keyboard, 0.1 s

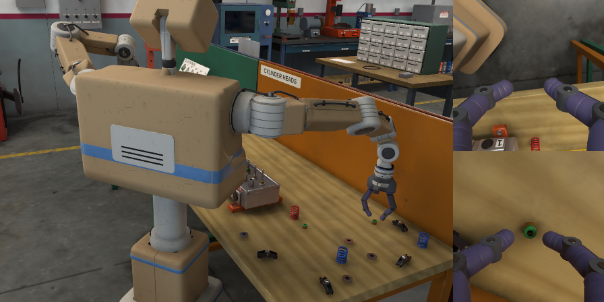R 526 710 1244, 0 100 0, -82 0 57, 27, tips 0 -22 146, 0 21 147. L -357 519 1548, 0 100 0, -34 0 94, 30, tips 0 23 146, 0 -23 147. Base. Camera 750, 1 37 93, 100 -3 0

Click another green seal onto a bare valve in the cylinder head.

R> f3 w1
